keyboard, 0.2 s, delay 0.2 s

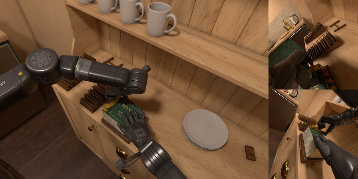R 12 661 309, -9 96 26, -34 -27 90, 30, tips 56 104 74, 27 143 97, 4 154 102, -18 145 97, -40 123 85. L -56 614 471, 0 100 1, 83 1 -55, 11, tips 17 -28 106, 18 -63 107, 7 -43 73, -10 -40 66, -21 -39 59. Base. Camera 726, 2 76 65, 100 -3 0

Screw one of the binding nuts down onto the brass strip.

R> x15 L> w1 e13 x11 index 0 1 0 middle 0 0 -3 ring 0 0 -3 little 0 0 -2
